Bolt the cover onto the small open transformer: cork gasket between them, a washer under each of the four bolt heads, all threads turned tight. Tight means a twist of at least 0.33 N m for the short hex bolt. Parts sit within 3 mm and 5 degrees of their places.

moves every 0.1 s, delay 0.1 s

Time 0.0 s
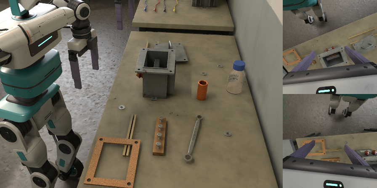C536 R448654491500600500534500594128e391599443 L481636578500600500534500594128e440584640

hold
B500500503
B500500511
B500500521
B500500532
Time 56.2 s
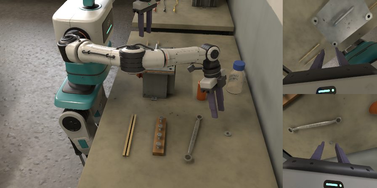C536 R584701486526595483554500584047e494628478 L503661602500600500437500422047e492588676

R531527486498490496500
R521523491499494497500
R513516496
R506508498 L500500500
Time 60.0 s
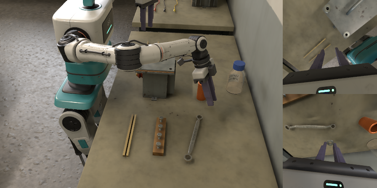C536 R570689504531594483548500588028e487619472 L506661621500600500437500422047e484597693

R469470532
R468470533
R468471533
R468473533e497479509
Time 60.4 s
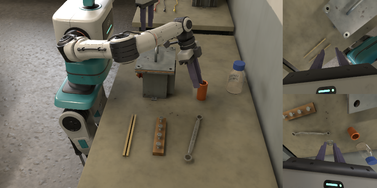C536 R556676518531594483548500588028e485612473 L506661621500600500437500422047e484597693

R467477535
R465482536
R466491534
R470499531
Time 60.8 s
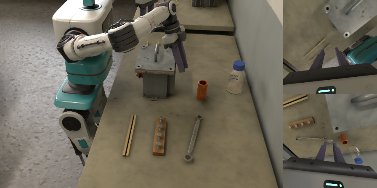C536 R541668533531594483548500588028e485604478 L506661621500600500437500422047e484597693

R478504524
R486505515
R493504507
hold
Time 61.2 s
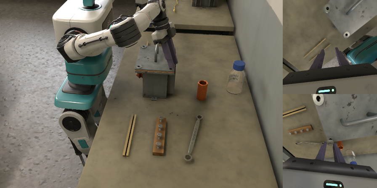C536 R534670540530594483548500588028e486603481 L506661621500600500437500422047e484597693

R500500500
hold
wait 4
R500506500
R500512500
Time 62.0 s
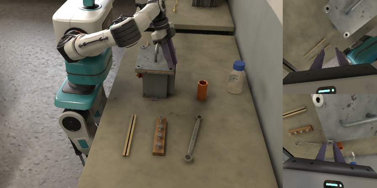C536 R534671540530594483548500588028e487603481 L506661621500600500437500422047e484597693

R500511500
R500505500
R500502500
hold
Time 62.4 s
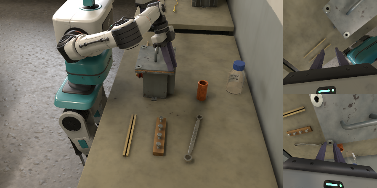C536 R534674540530594483548500588028e487605481 L506661621500600500437500422047e484597693

hold
hold
R500500500500500500519
hold
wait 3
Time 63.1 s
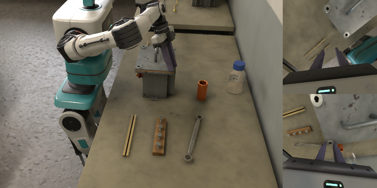C536 R534674540530594483548500588047e487605481 L506661621500600500437500422047e484597693

hold
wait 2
R499487499500500500488e496492500 L503500513
R498476496500500501500e491488497 L506500527
R495476484502498503500 L507500540
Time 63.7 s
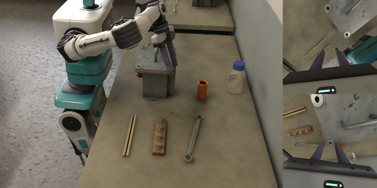C536 R534670539530594484548500588047e485602481 L507661625500600500437500422047e482601697

R490485470503497506500 L507500547
R487500461504496509500 L506500546
R486515460504495510500 L505500542
R488526462504496509500 L504500533
